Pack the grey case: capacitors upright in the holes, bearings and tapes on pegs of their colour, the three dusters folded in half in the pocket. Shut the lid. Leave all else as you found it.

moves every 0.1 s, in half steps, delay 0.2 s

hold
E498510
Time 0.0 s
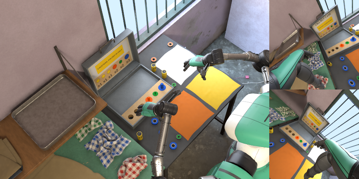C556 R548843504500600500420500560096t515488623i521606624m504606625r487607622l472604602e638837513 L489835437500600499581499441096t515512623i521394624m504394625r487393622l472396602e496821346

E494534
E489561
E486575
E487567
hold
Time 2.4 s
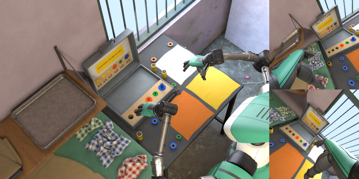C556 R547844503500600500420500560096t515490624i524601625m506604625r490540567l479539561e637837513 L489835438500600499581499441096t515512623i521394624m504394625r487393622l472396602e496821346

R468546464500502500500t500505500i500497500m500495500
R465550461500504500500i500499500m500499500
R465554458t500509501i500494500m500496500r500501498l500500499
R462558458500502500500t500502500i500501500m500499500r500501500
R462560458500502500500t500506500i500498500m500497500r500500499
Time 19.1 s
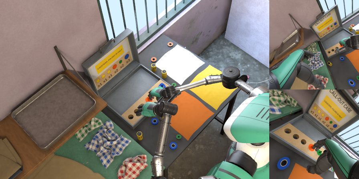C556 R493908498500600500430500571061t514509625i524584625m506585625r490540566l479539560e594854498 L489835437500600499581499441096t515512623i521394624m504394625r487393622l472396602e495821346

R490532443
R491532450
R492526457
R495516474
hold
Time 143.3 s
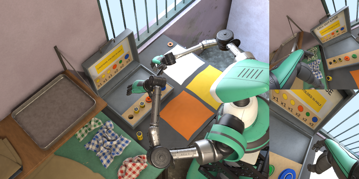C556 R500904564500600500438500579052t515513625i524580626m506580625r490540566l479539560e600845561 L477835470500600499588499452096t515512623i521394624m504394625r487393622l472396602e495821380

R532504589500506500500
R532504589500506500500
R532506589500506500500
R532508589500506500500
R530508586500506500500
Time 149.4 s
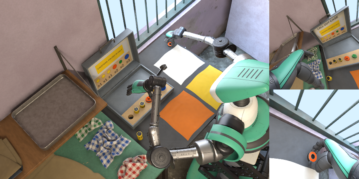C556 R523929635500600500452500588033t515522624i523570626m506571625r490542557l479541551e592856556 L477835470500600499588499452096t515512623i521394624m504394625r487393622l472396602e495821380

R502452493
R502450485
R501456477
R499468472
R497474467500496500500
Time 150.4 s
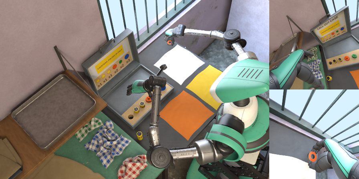C556 R521913623500600500449500586033t515523624i523570626m506571625r490542556l478542551e608847563 L477835470500600499588499452096t515512623i521394624m504394625r487393622l472396602e495821380

R476484432
R472482428499496499500e499488501
R470484422499494499500
R467486419
R467488419499496501500
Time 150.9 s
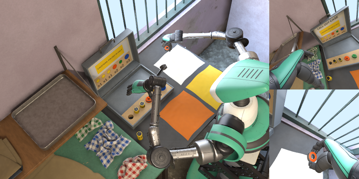C556 R514908605500600500446500584033t514522624i523570626m506571625r490543556l478541551e609844563 L477835470500600499588499452096t515512623i521394624m504394625r487393622l472396602e495821380

R467488416499494501500
R467492416499494499500
R469494418499496499500
R470494419500496500500
R470496422500494500500
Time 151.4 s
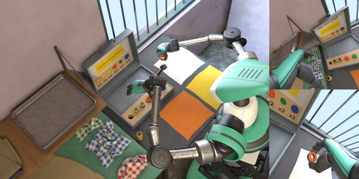C556 R505905580500600500442500582033t514522624i523570626m506571625r490543556l478541551e604845562 L477835470500600499588499452096t515512623i521394624m504394625r487393622l472396602e495821380

R473498425500494500500
R475500428499494499500
R475500428499494499500
R474498427500494500500
R475498428500494500500
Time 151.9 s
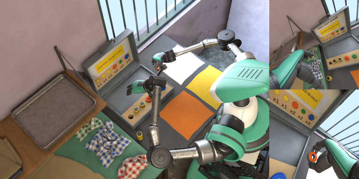C556 R498905562500600500438500579033t514522624i523570626m506571625r490543556l478541551e596846560 L477835470500600499588499452096t515512623i521394624m504394625r487393622l472396602e495821380

R477498429500494500500
R476498432500494500500e464498484
R478500434500494500500e463498483
R479500435500494500500
R478498437500494500500
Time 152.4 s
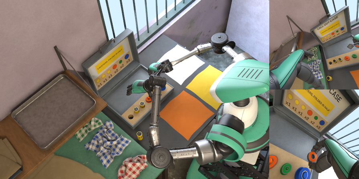C556 R491905543500600500434500575033t514522624i523570626m506571625r490543556l478541551e586847556 L477835470500600499588499452096t515512623i521394624m504394625r487393622l472396602e495821380

R477498439500494500500
R480500442500494500500
R482500444
R483502445499498501500
R483506448
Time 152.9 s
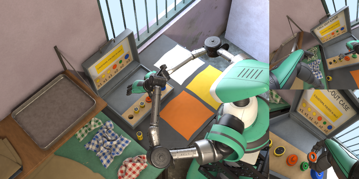C556 R485905527500600500430500572033t514522624i523570626m506571625r490543556l478542551e576848550 L477835470500600499588499452096t515512623i521394624m504394625r487393622l472396602e495821380

R485514457
R491526476t502512498
R498532491
R501522499
hold
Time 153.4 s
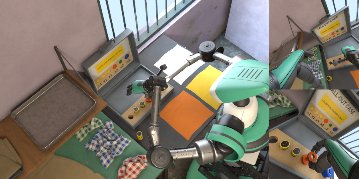C556 R481910516500600500430500571033t515522624i523570626m506571625r490543556l478541551e571851545 L477835470500600499588499452096t515512623i521394624m504394625r487393622l472396602e495821380

hold
hold
R500502500
R500506500
R501508499
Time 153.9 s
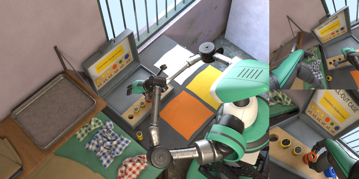C556 R481912516500600500430500571033t515522624i523570626m506571625r490543556l478541551e571851544 L477835470500600499588499452096t515512623i521394624m504394625r487393622l472396602e495821380

R501510499
R501510499
R500510500
R500510500
R501510501
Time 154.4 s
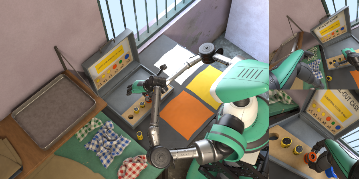C556 R482914516500600499430500571034t515522624i523570626m506571625r490543556l478542551e571852544 L477835470500600499588499452096t515512623i521394624m504394625r487393622l472396602e495821380

R501508501
R500508500
R500510500
R500510500
R500500500t500512497i500494498
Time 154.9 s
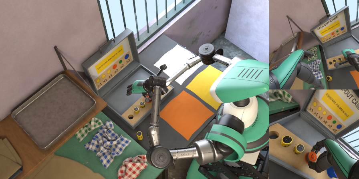C556 R482917516500600500430500571033t515522624i523570626m506570625r490543556l478541551e571854544 L477835470500600499588499452096t515512623i521394624m504394625r487393622l472396602e495821380

hold
hold
hold
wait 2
Rt500512498i499495499
R500498500501500499500t500506499i500498499m500498499
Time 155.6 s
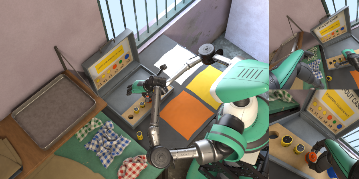C556 R481917516500600500430500571033t515522624i524569625m506570625r490543556l478541551e571854544 L477835470500600499588499452096t515512623i521394624m504394625r487393622l472396602e495821380

Rt500499500i500501500m500501500
hold
Rt500498500i500502500m500502500
Rt500498500i500502500m500502500
Rt500497500i500503500m500503500
Rt500494500i500508500m500507500r500500503l500499501
Rr500498506l500498505
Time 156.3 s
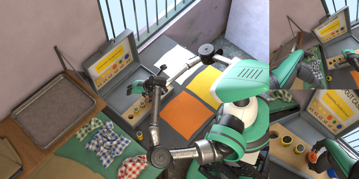C556 R481917516500600500430500571040t515518624i524573625m506573625r490543556l478541551e571853543 L477835470500600499588499452096t515512623i521394624m504394625r487393622l472396602e495821380

Rr500499504l500499504
Rr500498506l500500505
Rl501499504 Lr500502500
Rm500501500r500498503l501499504 Li501500500m501500500r500520501l501508504
Rr500500502 Li502500500r501552487l503537506
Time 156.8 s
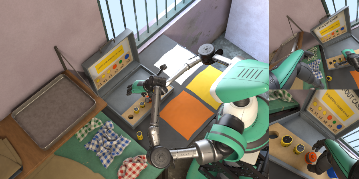C556 R481917516500600500430500571052t515513624i524580625m506579625r490541564l478540557e571853543 L477835470500600499588499452096t515512623i521394624m504394625r487394622l472396602e495821380

Li502500500m502500500r502562458l507561486
Rr500500501 Lr502542447l506554460
Lr502515460l505527455
Lr501502486l501504473
Lr500500498l500500491
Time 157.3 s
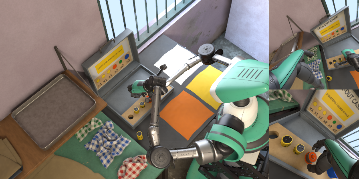C556 R481917516500600500430500571052t515513624i524580625m506580625r490540566l479539559e571853543 L477835470500600499588499452096t515512623i523394624m506394625r490460571l479462572e495821380

R500496500 L499502499t500498501i501506501m500503500r500500497l500499495
R500482500 L496514493t500492501i501511501m500508500
R501466501 L492530485500502500500t500489501i500514501m500512500
R500456500 L488540481t500487501i500512500m500512500
R501456499 L485544478500502500500t500488500i500511500m500512500
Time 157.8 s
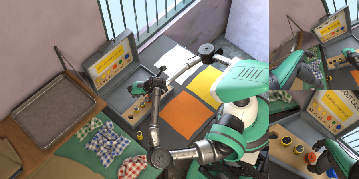C556 R481913516500600500430500571052t515513624i524580625m506580625r490540566l479539559e571852544 L476838468500600499588499452087t515505624i524406626m506401625r490460566l479461560e496823378

R503460500 L485548478500504500500t500488500i500504500m500512500
R507468505 L487552480t500495500i500505500m500505500
R518474511 L485556478500504500500t500495500m500505500
R532476517 L485560478t500493500i500505500
R547480525 L485562478501504501500t500499500i500501500m500502500
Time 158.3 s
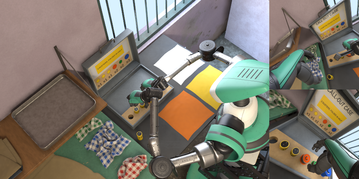C556 R483904517500600500430500571052t515513624i524580625m506580625r490540566l479539559e572848547 L472852463500600499586499449061t515491625i524417626m506415625r490460566l479461560e497830369

R557482530 L487562480t500495500i500503500m500503500e514518465
R563484534 L488564481500504500500t500501500i500499500m501500500
R566486534 L490564482
R562486533 L491566484500504500500m500499500
R559486530 L491566484
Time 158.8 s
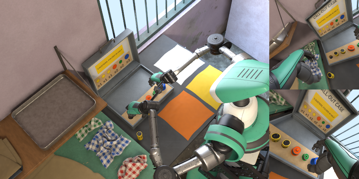C556 R498899525500600500430499571052t515513624i524580625m506580625r490540566l479539559e587845556 L468870457500600499584500446054t515487625i524418626m507418625r490460566l479461560e501836361

R557486527 L492568485500504500500t500501500
R553486525 L494566487
R551488524 L493564490501502501500
R551488521 L495564491501502501500
R550490519 L495562491500504500500e508510490
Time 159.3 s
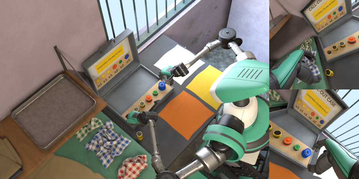C556 R513895533499600501430499571052t515513624i524580625m506580625r490540566l479539559e603843562 L466888454500600500583500444056t515488625i524418626m506418625r490460566l479461560e504842356

R547492519 L495558491e506508492
R544494519499500499500 L496554493500502500500
R543494518 L499554496500502500500
R538494515 L497546497
R532496511 L499540496500502500500
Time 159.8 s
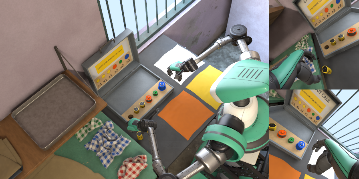C556 R526893538500600500430500571052t515513624i524580625m506580625r490540566l479539559e617840564 L465903452500600500581500442056t515488625i524418626m506418625r490460566l479461560e505845355

R520498507 L500524497
hold
hold
hold
R500498500 L503504503
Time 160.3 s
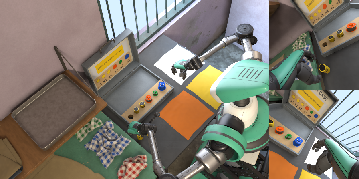C556 R531893539500600500430500571052t515513624i524580625m506580625r490540566l479539559e623840564 L465909451500600500581500441056t515488625i524418626m506418625r490460566l479461560e505847355

L505512506
L505518509
L504520507
L504520507
L503522503
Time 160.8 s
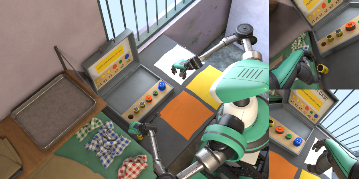C556 R530893539500600500430500571052t515513624i524580625m506580625r490540566l479539559e622840564 L466912453500600500581500441056t515488625i524418626m506418625r490460566l479461560e505849356

L501524501
L501524501
L500524500
L500522500
L500520500
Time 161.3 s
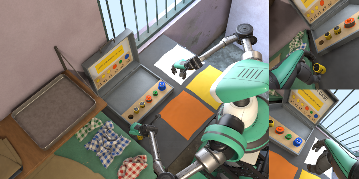C556 R530893539500600500430500571052t515513624i524580625m506580625r490540566l479539559e622840564 L466919454500600499581500441056t515488625i524418626m506418625r490460566l479461560e505851358

L500516500
hold
hold
hold
hold
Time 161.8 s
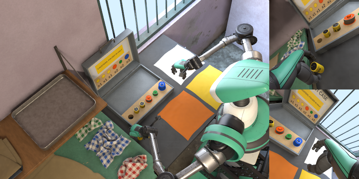C556 R530893539500600500430500571052t515513624i524580625m506580625r490540566l479539559e622840564 L466922454500600500581500441056t515488625i524418626m506418625r490460566l479461560e505853358

Lt500497500i500503500m500503500
L500500500t500492500i500508500m500508500
Lt500488500i500512500m500512500
Lt500489500i500512500m500512500
Lt500490500i500513500m500512500
Lt500490500i500506500m500505500
Lt500501500i500501500m500505500
Lt500496499i499504499m500501499
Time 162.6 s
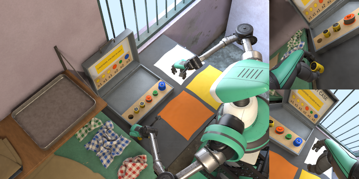C556 R530893539500600500430500571052t515513624i524580625m506580625r490540566l479539559e622840564 L466922454500600500581500441027t515476625i524433626m506434626r490460566l479461560e505853358

Lt501491497i499507498m500504498r500499498l500500498
Lt501486496i499508498m500505498r500500497
Lr500500497l501500497
Lt502486497i499508498m500506498r500500497
Li499509498r500500497l501499498
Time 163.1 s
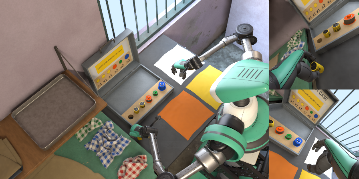C556 R530893539500600500430500571052t515513624i524580625m506580625r490540566l479539559e622840564 L466922454500600500581500441025t515475624i524434626m506435625r490460564l478461558e505853358

Lr500500497l501500498
Lt502486497r500500497l500500498
Lt502485497l500500498
Lt502485496m499506498r500499497l500500498
Ll500499498
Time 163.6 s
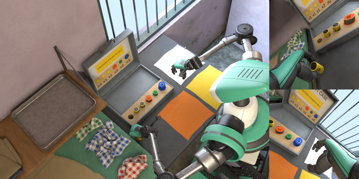C556 R530893539500600500430500571052t515513624i524580625m506580625r490540566l479539559e622840564 L466922454500600500581500441025t515475624i524435626m507435625r490460559l479460554e505853358

hold
hold
L500480500i498509497r499499499l500499499e499486496
L500458500
L501448499
L500452500r500498499
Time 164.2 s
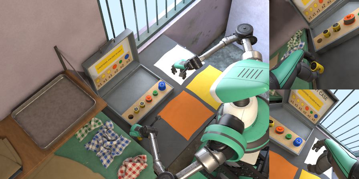C556 R530893539500600500430500571052t515513624i524580625m506580625r490540566l479539559e622840564 L466920454500600500581500441025t515475624i524435626m506436625r490459557l478459552e504850358

L495456507500502500500
L491464517500506500500
L483468537500508500500
L473472554500508500500
L467478565500508500500
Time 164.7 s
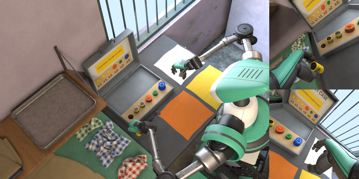C556 R530893539500600500430500571052t515513624i524580625m506580625r490540566l479539559e622840564 L465908456500600500579500439025t515475624i524435626m506436625r490457556l478458551e503848360

L468484569500508500500e473498565
L471490572501508501500
L474496572501508501500
L477500570501508501500
L480502561501506501500
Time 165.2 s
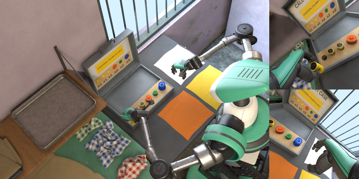C556 R530893539500600500430500571052t515513624i524580625m506580625r490540566l479539559e622840564 L456904474500600500574500433025t515475624i524435626m506436625r490457556l478458551e496849377

L487506542501506501500
L493512522
L498526510
L500536503500500500500
L501526499
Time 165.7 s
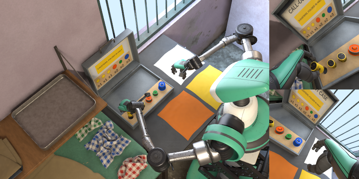C556 R530893539500600500430500571052t515513624i524580625m506580625r490540566l479539559e622840564 L453906486500600500571500429025t515475624i524435626m506436625r490457556l478458551e495851388

hold
L501500499
hold
hold
hold
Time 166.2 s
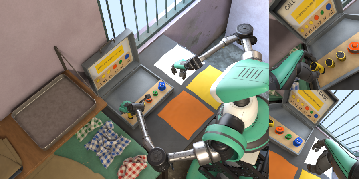C556 R530893539500600500430500571052t515513624i524580625m506580625r490540566l479539559e622840564 L453911486500600500571500429025t515475624i524435626m506436625r490457556l478458551e495852388

L499502499
L497506497
L499508496
L500508497
L500508500
L500510500
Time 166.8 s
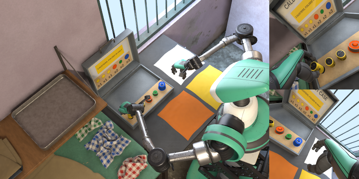C556 R530893539500600500430500571052t515513624i524580625m506580625r490540566l479539559e622840564 L452913486500600500571500429025t515475624i524435626m506436625r490457556l478458551e495853388

L500510500
L500510500
L500510500e499498501
L500510500
L500508500
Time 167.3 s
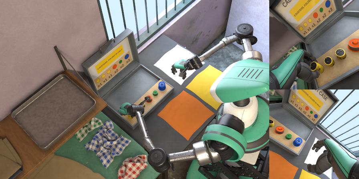C556 R530893539500600500430500571052t515513624i524580625m506580625r490540566l479539559e622840564 L452916486500600500570500429025t515475624i524435626m506436625r490457556l478458551e496854388

L500508500
L500510500
L500510500
L501510499
L501510499
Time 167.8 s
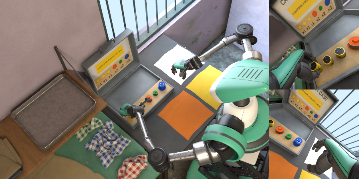C556 R531893539500600500430500571052t515513624i524580625m506580625r490540566l479539559e622840564 L452918486500600500571500429025t515475624i524435626m506436625r490457556l478458551e496855389

L500510500
L500510500
L500510500
L500510500
L500510500
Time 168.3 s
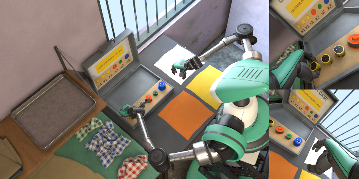C556 R530893539500600500430500571052t515513624i524580625m506580625r490540566l479539559e622840564 L452921486500600500571500429025t515475624i524435625m506436625r490457556l478458551e496856389

L500498500
hold
hold
hold
hold
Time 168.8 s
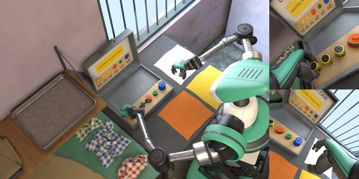C556 R530893539500600500430500571052t515513624i524580625m506580625r490540566l479539559e622840564 L452921486500600500571500429025t515475624i524435625m506436625r490457556l478458551e496856389

hold
Lt501491498i499505499m500503499
Lt500499500i500501500m500501500
Lt500501500i500499500m500499500
Lt500501500i500498500m500498500
Lt500501500i500498500m500497500
Lt500502500i500497500m500497500
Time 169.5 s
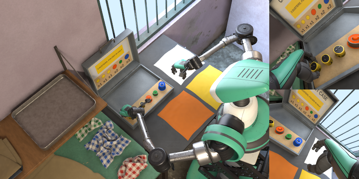C556 R530893539500600500430500571052t515513624i524580625m506580625r490540566l479539559e622840564 L452921486500600500571500429028t515477625i524434626m506435625r490457556l478458551e496856389

Lt500508500i500491500m500490500r500501502l500501501
Lt500510500i500489500m500488500r500502506l500500503
L500500500501502501500t500507500i500491500r500501504l500501503
Lt500502500r500503504l501503504
L501500499500500500500m501498500r500502504l501502505
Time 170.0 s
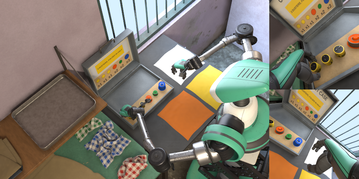C556 R530893539500600500430500571052t515513624i524580625m506580625r490540566l479539559e622840564 L452921486500600500570500429047t515485625i524423626m506424625r490459559l478459553e496856389

L501496499
L500478500
L500456500r500500502l500500502
L500444500l500500501
L504442499r500499501
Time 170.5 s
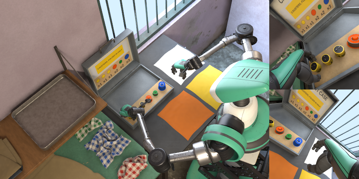C556 R530893539500600500430500571052t515513624i524580625m506580625r490540566l479539559e622840564 L452918486500600500570501429050t515486625i524421626m507421625r490461564l479461559e496855388

L512442495r500499501
L522446488
L536452481e499476472
L546456477
L551464476
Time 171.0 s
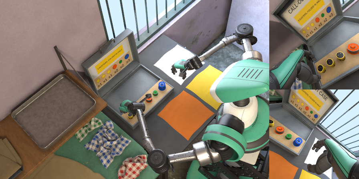C556 R530893539500600500430500571052t515513624i524580625m506580625r490540566l479539559e622840564 L456903484499600500570501429050t515486625i524421626m507421625r490460566l479461560e495849383

L546474477
L529486484
hold
hold
hold
